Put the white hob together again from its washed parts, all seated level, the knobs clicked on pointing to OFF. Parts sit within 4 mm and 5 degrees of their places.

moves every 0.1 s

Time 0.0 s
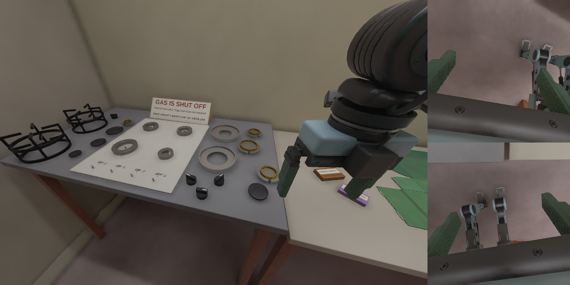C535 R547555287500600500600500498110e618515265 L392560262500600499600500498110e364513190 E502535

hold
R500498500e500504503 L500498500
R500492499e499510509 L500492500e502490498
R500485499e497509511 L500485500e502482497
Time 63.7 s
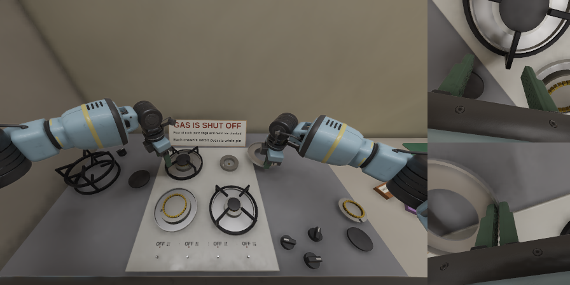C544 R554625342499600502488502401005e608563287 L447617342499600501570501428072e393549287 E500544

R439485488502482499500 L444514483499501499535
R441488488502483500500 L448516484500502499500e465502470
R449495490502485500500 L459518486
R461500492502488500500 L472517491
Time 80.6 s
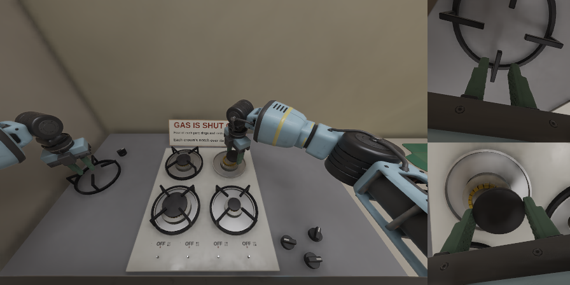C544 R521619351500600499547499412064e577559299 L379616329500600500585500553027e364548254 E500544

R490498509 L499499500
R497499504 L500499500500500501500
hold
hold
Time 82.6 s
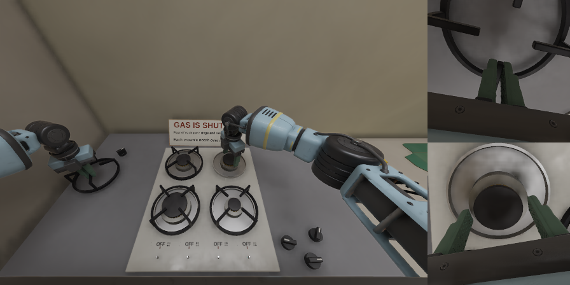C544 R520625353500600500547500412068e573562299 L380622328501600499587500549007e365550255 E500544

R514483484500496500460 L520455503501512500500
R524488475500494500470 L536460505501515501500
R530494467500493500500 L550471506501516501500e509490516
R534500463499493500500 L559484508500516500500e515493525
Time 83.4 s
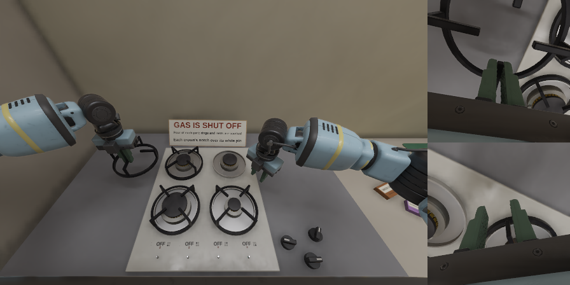C544 R544621327501600500563500423031e609561287 L421607334500600499600500507007e376545272 E500544

R534503463499493500500 L562498508501516500500e532500531
R534503463499492500500 L561498507501516499500e534500529
R533502463499492500500 L561498508501516499500e538500529
R534502462499493500500 L561498508501516500500e542500528
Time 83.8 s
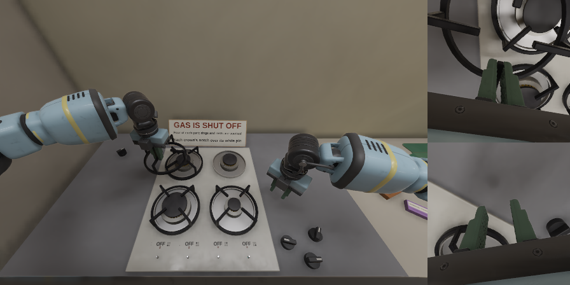C544 R561622308500600500573500432031e625559274 L452607338500600499598500479007e392545286 E500544

R534502463500493500500 L562497508501516500500e545500525
R534502463500493500500 L562497508501517499500e548500522
R533503463499493500500 L561498507501516500500e550500519
R531502465499493500500 L561499507501516500500e553501516
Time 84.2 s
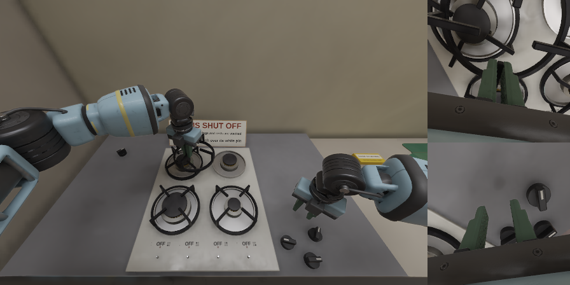C544 R575623292500600500580500440031e638556256 L479607341499600499589500455007e413545296 E500544

R528502469500494500500 L561499507501516499500e556501513
R522501476500495500500 L561499508501516499500e558501508
R516501482499496500500 L558502508501515500500e559503503
R510500490 L547506506501513500500e550505499
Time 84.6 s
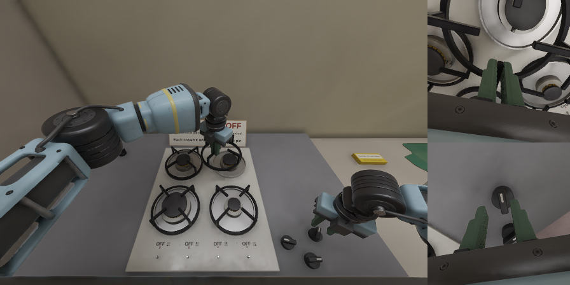C544 R583623283500600500584500445031e645552241 L502607344499600498578499437007e440546300 E500544

R505500495 L534508505502510499500e537506497
L518508504502505499500e520505497
L507506502e508504499
Le501502500
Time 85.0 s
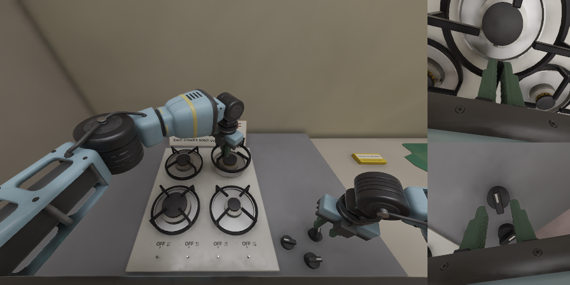C544 R585624282500600499584500446031e645552239 L512611346499600500571500430007e451549299 E500544

L500499500
hold
hold
L499506501
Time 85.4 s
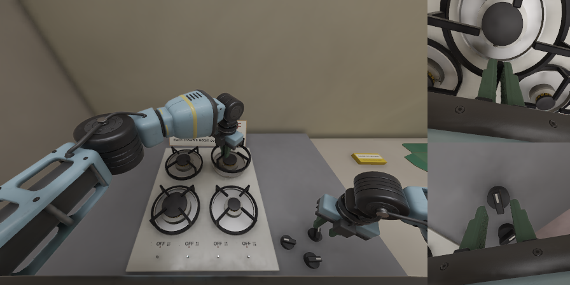C544 R585624282500600500584500445031e645552239 L512612346500600500571500430007e451549299 E500544

R500501500 L498515501500501499500
R499508498 L498523501
R498516497 L498525501
R498520498501500500500 L500520500
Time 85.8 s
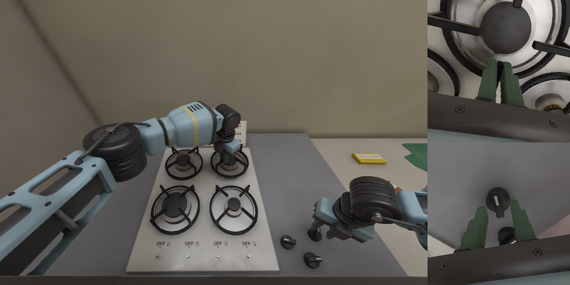C544 R584628281500600500584500446031e645553239 L511623346500600499571499429007e452555299 E500544

R499521499 L500513500
R500515499 L500506501
R500507499500500500469 L500505500500500500516
R500502500
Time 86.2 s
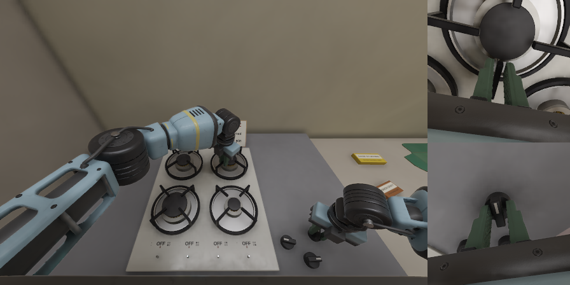C544 R584633281500600500584500445014e644555241 L511626346500600499571500429022e453558298 E500544

R500502500
hold
R500501500 L500499500
R500497500 L500491500
R499490500500499500500 L497483501500499500508
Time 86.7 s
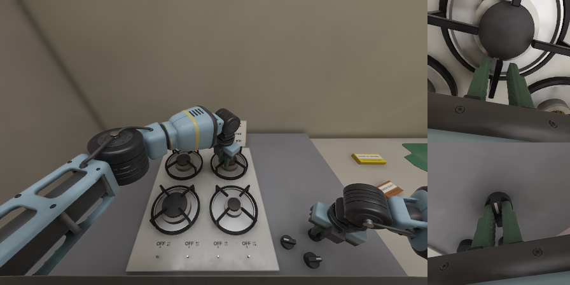C544 R584633281500600500584500445011e644555241 L511624346500600499571499429023e452557298 E500544

R495481501500496500500 L484476501500498500500e478483505
R489476502500493500500 L467476501500497500500e462482506
R477474505500490500500 L452484502500497500500e450488503
R467476507500488500500 L442494503500497500500e445495499
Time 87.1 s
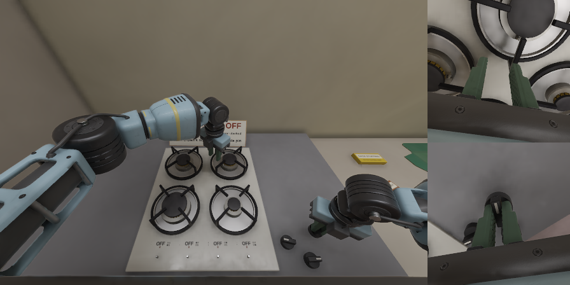C544 R579623282500600501589500454011e643554244 L498615347500600500573500432031e437550300 E500544

R460482508499487499500 L438502503499496500500e445499495
R457486508500487499500e477504548 L439504504500496500500e449500492
R456490508500487500500 L439506503500496500500e452501489
R456491507500487500500 L439505502500496500500e455501486
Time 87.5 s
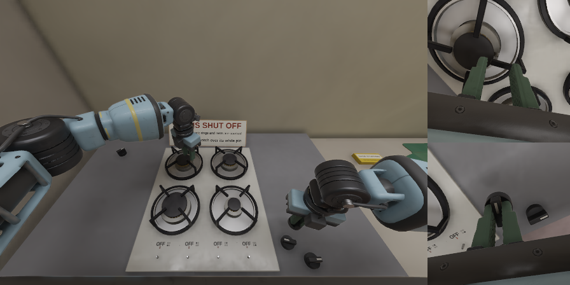C544 R561617285501600500596499473011e633556264 L472616348500600500577500437031e414550297 E500544

R455492504500487500500 L439506502500496500500e458501484
R454492503500487501500 L439505503500496500500e462500483
R455493500500487501500 L439506503499496500500e465501482
R455492499500487500500 L440505503500497500500e468501482
